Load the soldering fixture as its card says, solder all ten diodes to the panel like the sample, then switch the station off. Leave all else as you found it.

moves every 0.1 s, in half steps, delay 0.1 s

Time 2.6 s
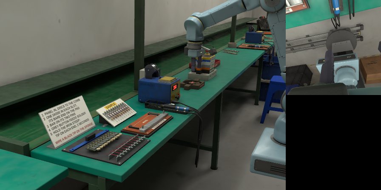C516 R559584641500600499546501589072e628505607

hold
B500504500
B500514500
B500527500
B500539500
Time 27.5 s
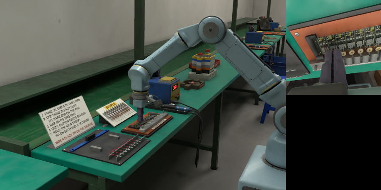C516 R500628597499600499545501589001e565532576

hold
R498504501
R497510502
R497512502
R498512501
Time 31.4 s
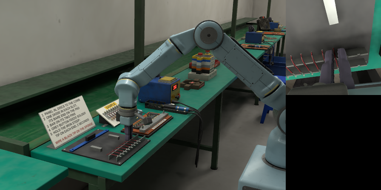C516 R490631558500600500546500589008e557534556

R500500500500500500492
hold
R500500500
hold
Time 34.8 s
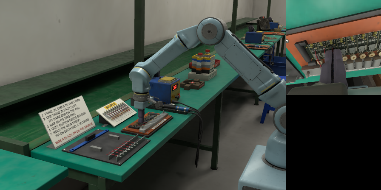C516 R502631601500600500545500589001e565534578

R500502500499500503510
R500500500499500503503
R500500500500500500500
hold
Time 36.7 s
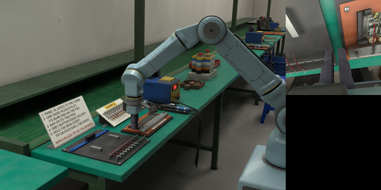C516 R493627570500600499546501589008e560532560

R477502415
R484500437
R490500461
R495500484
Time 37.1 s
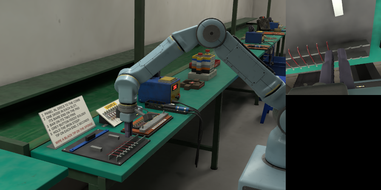C516 R490627554500600499545501589008e558533554

hold
hold
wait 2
R495510503
R489518505
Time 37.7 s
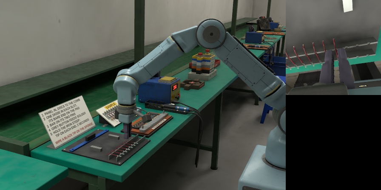C516 R489627552500600499545501589008e557533553

R492520505
R497514502
R499508503
R500504504
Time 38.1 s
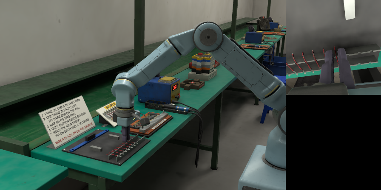C516 R487631553500600499545501589008e555536553

hold
hold
R502500499500500500492
hold
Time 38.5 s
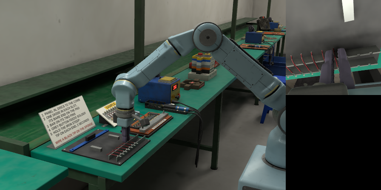C516 R487631554500600499545501589008e555536553

R500500500
hold
hold
hold
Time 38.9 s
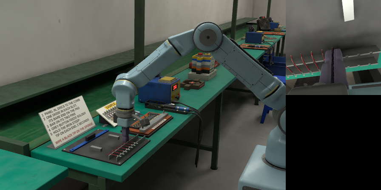C516 R488631554500600499545501589001e555536553

hold
hold
R500488500
R501474502
R504464514
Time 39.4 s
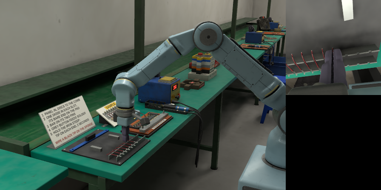C516 R488629554500600499545501589001e556535553

R510464531
R518474555
R525490574
R530498590e522490550
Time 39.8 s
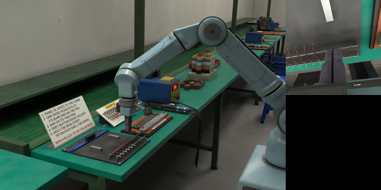C516 R490623562500600499545501589001e560531556

R532500593e523492552
R532500593e521494548
R531500591e521496546
R531500594503500501500e520498544
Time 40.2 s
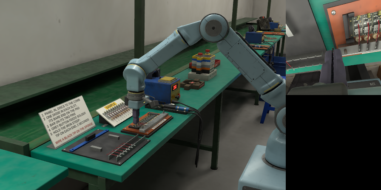C516 R498623585500600499545501589001e565529570

R530500590
R526504576
R519512561
R511520536
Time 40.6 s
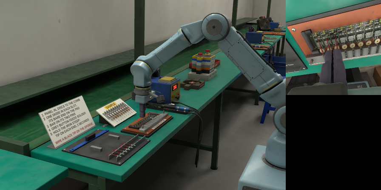C516 R504624602499600500545500589001e568530578

R505522516
R502516503
hold
hold
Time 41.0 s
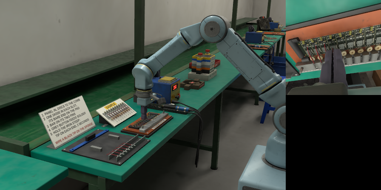C516 R504628604499600500545500589001e568532580

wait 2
R498504501
R495510503
R495512503
R498512501498502501500
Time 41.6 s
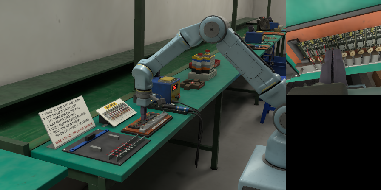C516 R504629605499600500545500589001e567532580

R500510500
R500510500500500500500
hold
R500502500500500500510
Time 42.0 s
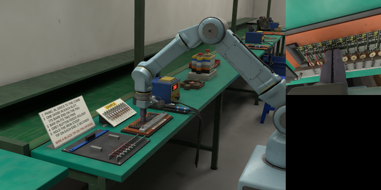C516 R504631605499600500546501589001e566534581

R500500500500500500503
hold
hold
hold
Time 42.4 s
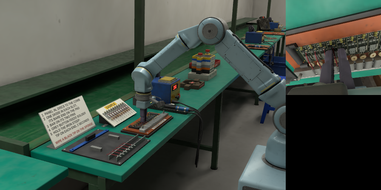C516 R504631605499600500546501589008e566534581

hold
R499490498
R497480495
R493478485
R491486470
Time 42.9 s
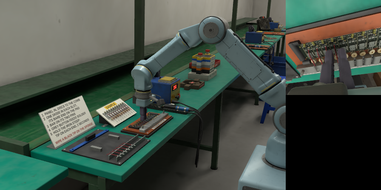C516 R503628604499600500546501589008e567533580

R485492446
R477496422
R473500411
R472502409
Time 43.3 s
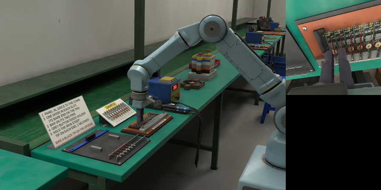C516 R499627590499600500546500589008e565531574

R471502405
R473502404
R471502405
R472500407
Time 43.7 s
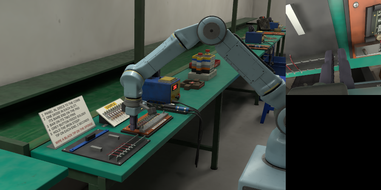C516 R492627567500600500546500589008e560532560

R472500409
R475500419
R482502441
R490500466
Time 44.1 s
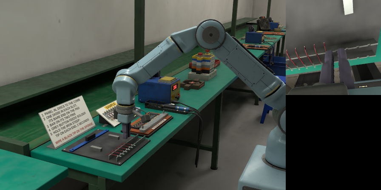C516 R487627550500600500546500589008e557534551

R495500484
hold
hold
hold
hold
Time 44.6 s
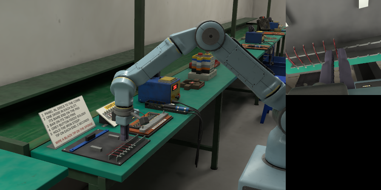C516 R487627548500600500546500589008e556534550

R493508504499498498500
R488516507
R492520505
R497516502
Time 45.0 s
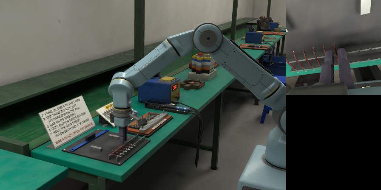C516 R485630549500600499545501589008e554537551

R500510504
hold
R502500503
hold
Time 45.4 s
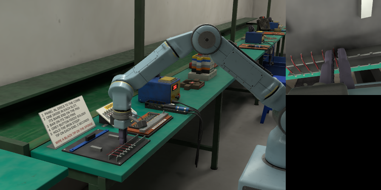C516 R485631549500600499545501589008e554537551

R500500500500500500492
hold
hold
hold
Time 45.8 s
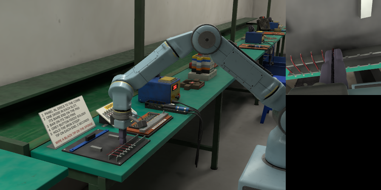C516 R485631549500600499545501589002e554537551

hold
hold
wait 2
R500484500
R502468503
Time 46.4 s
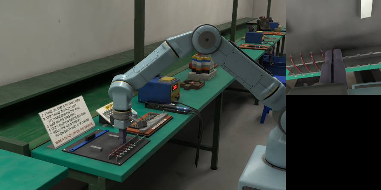C516 R485631549500600499545501589001e554537551

R508462521
R515466543
R525480570
R532492589
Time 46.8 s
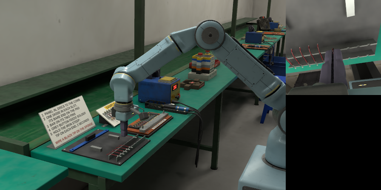C516 R487623556500600499545501589001e559532555

R537500600
R537500600
R537500600
R537500600
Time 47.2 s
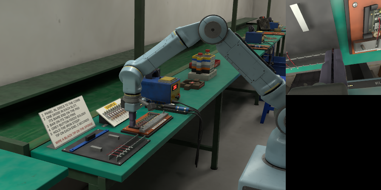C516 R494623575500600499545501589001e563530564

R538498602
R536500603
R532504589501500502500
R527510573e518506543
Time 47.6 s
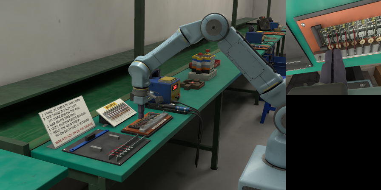C516 R503623599500600499545501589001e568530577

R517518546
R507524522
R500518504
R501506502
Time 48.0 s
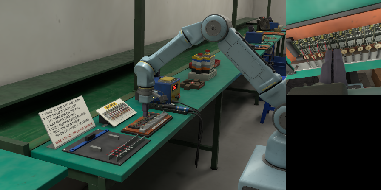C516 R506627608499600500545501589001e569531581

hold
hold
hold
R496504500
R494510501
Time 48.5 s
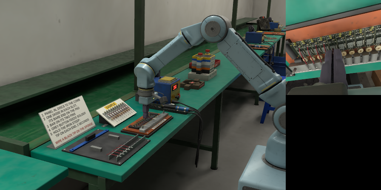C516 R506628608499600500545501589001e569532582

R494512501
R498512501
R500512500
R500510500
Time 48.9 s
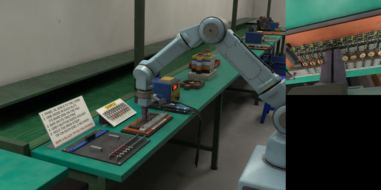C516 R505630608499600500545501589001e567534582

hold
R500502500500500500510
R500500500500500500503
hold
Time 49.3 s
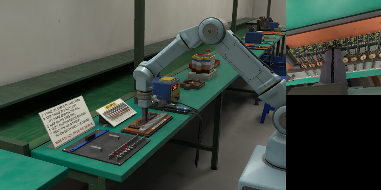C516 R505631608500600500545501589006e567534582

R500500500
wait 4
R499488498
R497478495
R493478478
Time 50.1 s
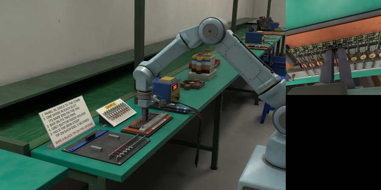C516 R505630608499600500545501589008e567534582

R487488461
R479494433
R470498410
R466500396
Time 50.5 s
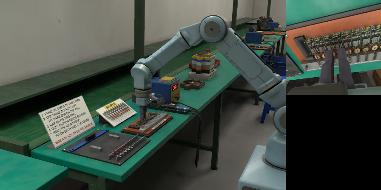C516 R502627600500600500545501589008e567531577

R466502396
R467502398
R466502396
R466500394
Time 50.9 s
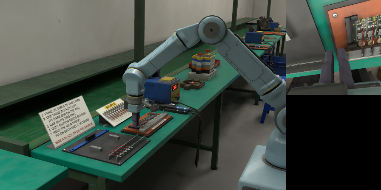C516 R495627577500600500545500589008e562531565

R467500398
R469500401
R469502406
R477502429
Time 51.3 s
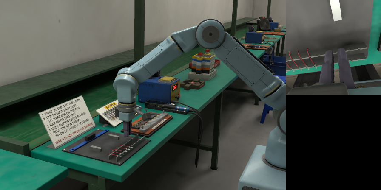C516 R487627552500600500545500589008e556535551

R485500457
R494500483498502501500
R499502494
R500500500
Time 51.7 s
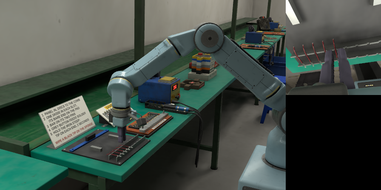C516 R484627543500600499546501589008e555536548

hold
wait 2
R495508503
R490518506
R492520505
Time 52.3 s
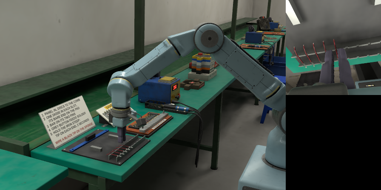C516 R484628544500600499546501589008e554537548

R495514503
R499510503502500499500
R502506503
hold
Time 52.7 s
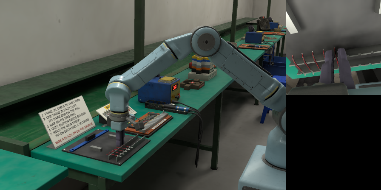C516 R483632545500600500546500589008e552539548

R501498502
R501500502500500500492
R500500500
hold
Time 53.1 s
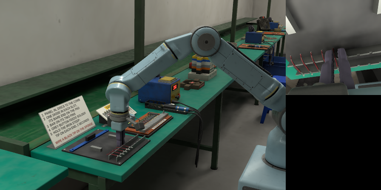C516 R483631545500600500546500589008e553539548

hold
hold
hold
hold
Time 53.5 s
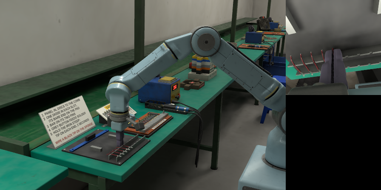C516 R483631545500600500546500589001e553539548

hold
R500486500
R502470503
R507462519
R514464538
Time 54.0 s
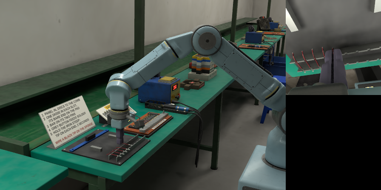C516 R483627545500600500546500589001e555536549

R524478565
R531492584
R536500595
R537500597
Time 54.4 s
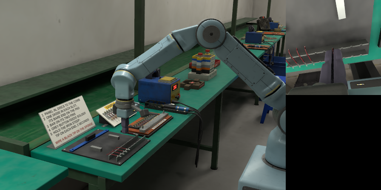C516 R489623561500600500546500589001e560531557

R537500600
R537500597
R538500599500500500500
R538498599
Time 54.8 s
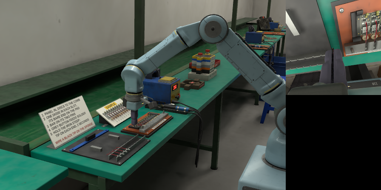C516 R496623580500600500546500589001e564530566

R537498597
R536500595
R531506584
R525510570e515508543
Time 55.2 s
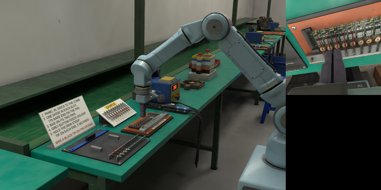C516 R505623604500600500546501589001e569530579

R515518543
R508524521
R502518503
R501506502
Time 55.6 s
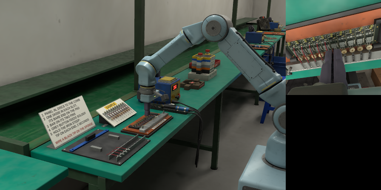C516 R508627612500600500546500589001e570532583

hold
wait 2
R496506500
R494514501500498500500
R497518502
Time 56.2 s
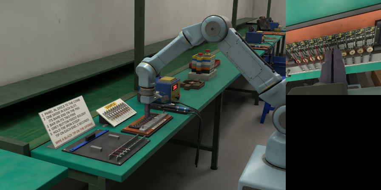C516 R507628612500600500545500589001e569533584

R498514501
R500508500
R500502500501500502510
R500500500501500502503
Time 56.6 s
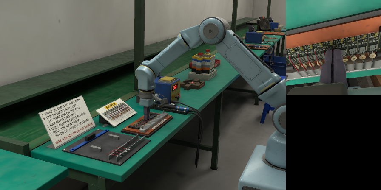C516 R507631612500600500545500589001e568534584

hold
hold
hold
hold
R499488498
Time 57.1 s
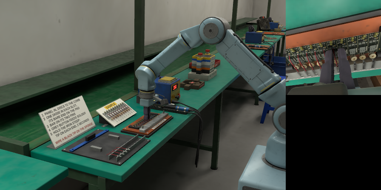C516 R507631612499600500545500589008e568534584

R499478494
R493478481
R487488464499500498500
R477494437
